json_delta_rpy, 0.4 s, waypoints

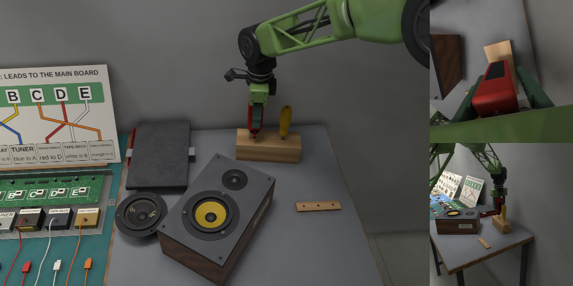R 946 -110 152, 0 0 -100, 72 -70 0, 62. Base. Camera 423 446 840, 55 -42 -72, -63 -78 -2

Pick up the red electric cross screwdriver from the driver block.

{"arm": {"grip": 0.21}, "base": {"forward": 0.0, "left": -0.1, "turn_left": 0.0}}
